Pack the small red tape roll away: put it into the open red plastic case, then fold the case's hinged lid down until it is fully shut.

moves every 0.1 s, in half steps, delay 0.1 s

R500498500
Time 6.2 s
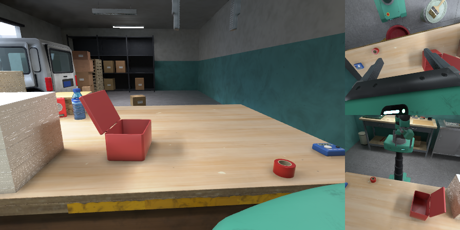C513 R519474360500600501400500493110e535378310

R509506500
R520518504500500500497
R538536511502502499500
R557554517
R570564522503502501500
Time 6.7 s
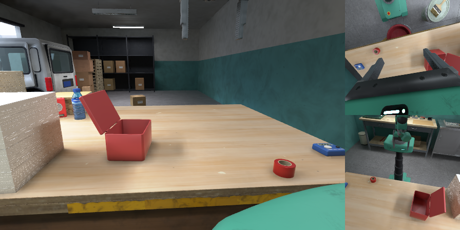C513 R525480362500600501400500494107e538380313

R575570522503502501495
R576572524504502500500
R577576523504502500500
R578574525504502500500
R576572526504502500495
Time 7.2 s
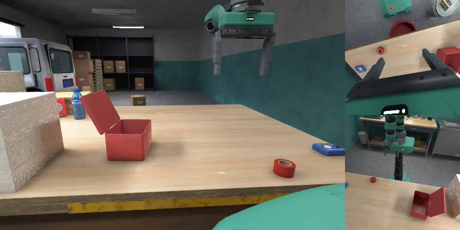C513 R545501369499600503400499496102e550390325

R576572526505502497500
R578574525505502497500
R577574523
R576574524504502500500
R574576525504504500500
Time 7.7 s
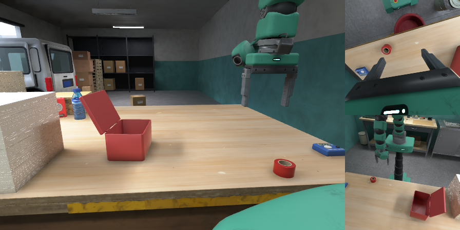C513 R565521376500600505400500497097e565404338

R574576525506502499500
R573580523505502497500
R573580523505502497500
R566578522
R559574521506502499500
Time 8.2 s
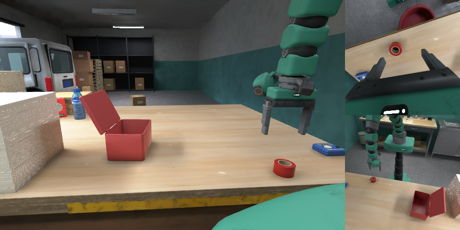C513 R584542383499600507400499500097e581421349

R542564513
R528546509
R514532507
R507520506
R504508503
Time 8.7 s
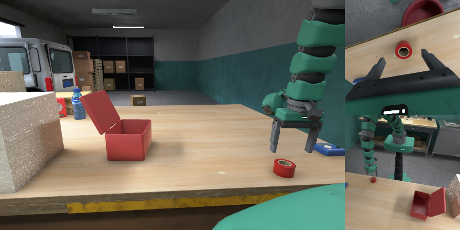C513 R592557386499600508400499500097e590436356

hold
hold
hold
hold
hold
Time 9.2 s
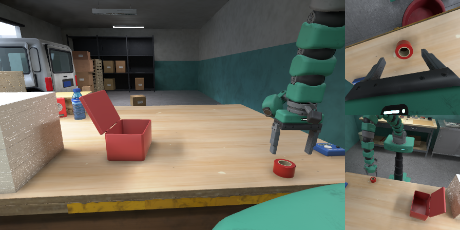C513 R592557386500600509400500500097e590437356

R499496498
hold
hold
R500500500
R498514505500502500500
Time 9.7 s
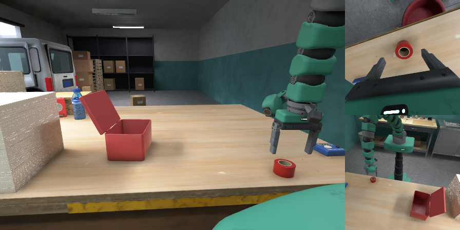C513 R592557386500600509400500500097e590437356

R497530512
R495550513502502499500
R495560509502502499500
R495554504
R498536501
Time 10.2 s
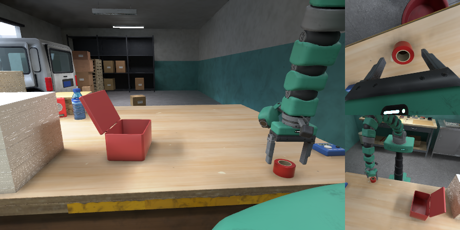C513 R592569389500600509400500502097e589446361

R499518498
hold
R499498498
R499496498500502500460
R499498498500502500460
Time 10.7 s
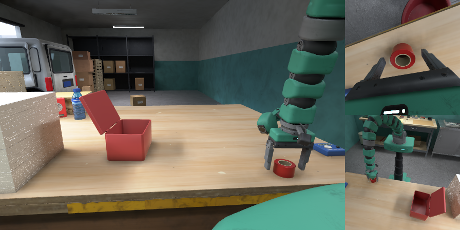C513 R591572389500600510400500502097e589450363

R499498498500500500460
R499498498500500500466
hold
hold
hold
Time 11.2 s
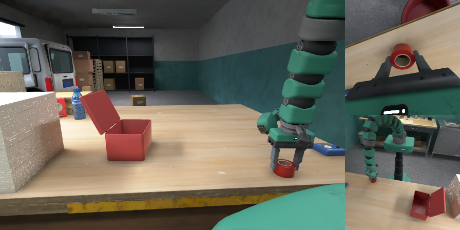C513 R591573389500600510400500503058e589450363

hold
R496482500
R486468502
R461458507
R438456514
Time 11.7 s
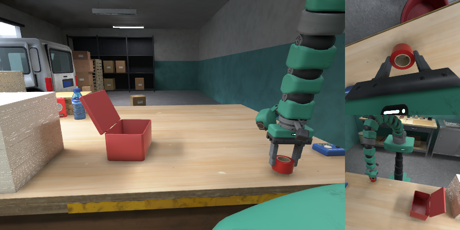C513 R589568390501600510400500503058e588447362

R418454523
R407456528
R403460528503500501500
R402464526
R399466525
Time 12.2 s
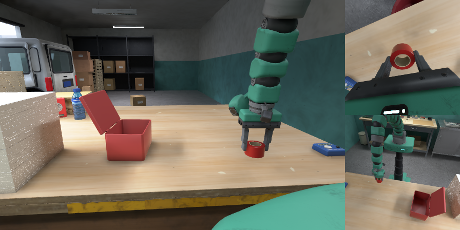C513 R566558396501599511400501503058e568438364

R400466527
R401468529503500501500
R401468529
R399470530
R399472530
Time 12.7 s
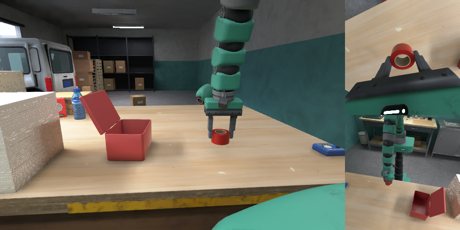C513 R539550403501599511400501503058e544433364

R400474527503502501500
R399474530
R399476530
R398480528
R397480531
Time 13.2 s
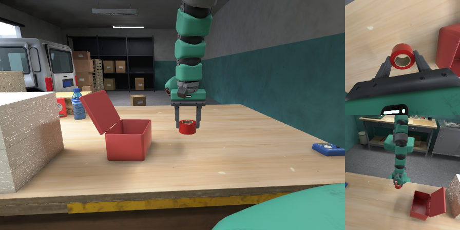C513 R512544410501599512400501504058e523433364

R399482530503500501500
R398484533
R397488531
R396492533
R400494532
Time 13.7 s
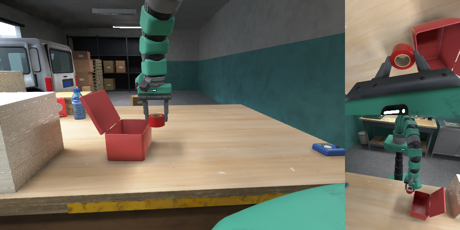C513 R484540418501599512400501504058e505438365

R407498528499500503500
R418500528
R438504523
R459504515
R476498511
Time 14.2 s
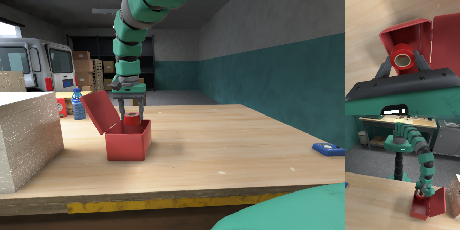C513 R462540424501599511400500504058e493452370

R486500504
R493498503
hold
hold
hold
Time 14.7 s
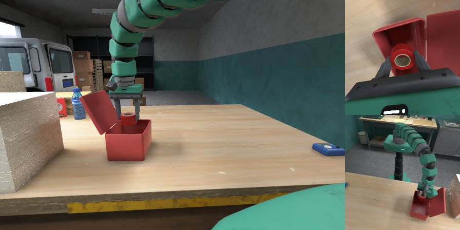C513 R459541425500599511400500504058e492456370

R500512500
R498530501
R496552502
R498564501501502502500
R499574498
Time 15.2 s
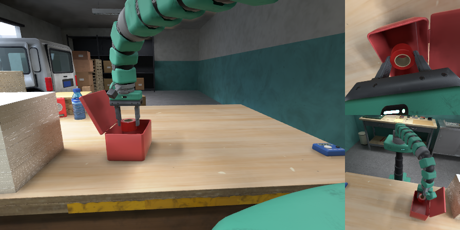C513 R459549426500599511400500504058e491461371

R501572497
R501562497
R502554499
R499544498
R500532500
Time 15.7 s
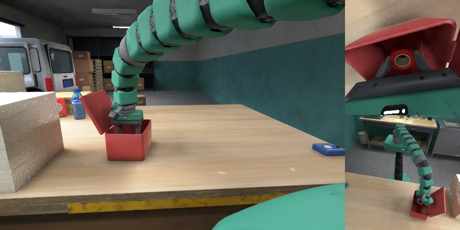C513 R459567426500599511400499505058e491476373

R500518500
R500514500502500499518
hold
hold
R501498497
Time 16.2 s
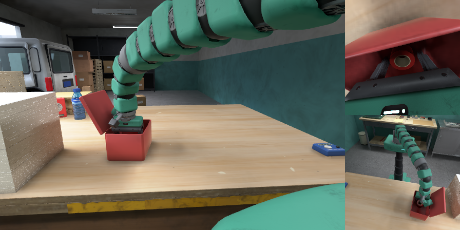C513 R458571426500599512400500505076e490481373

hold
hold
hold
R502478499
R500458500500498500500
R500436500
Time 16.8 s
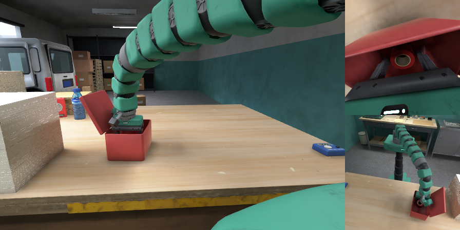C513 R459569426500599512400499505076e490480373

R500424500
R497410499503502501500
R488402499504502500500
R473392499508502498500
R458394500512502497466
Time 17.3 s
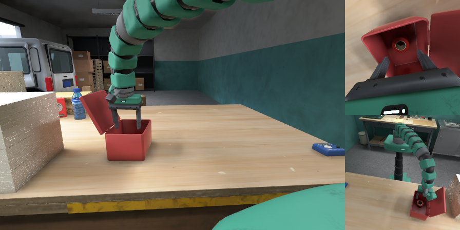C513 R457547426500599515400499505076e490462371

R450390502514502496500
R447394501516502497500
R450398502517502499500
R446402503517500503500
R435422507517498512500
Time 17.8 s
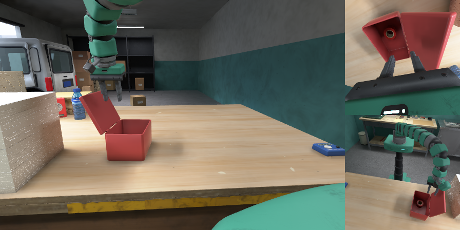C513 R444520426501596529400499507042e482447362

R426454508514496520500
R436482506508496521500
R456496505504496518500
R473502504502496514500
R485502501502498508500
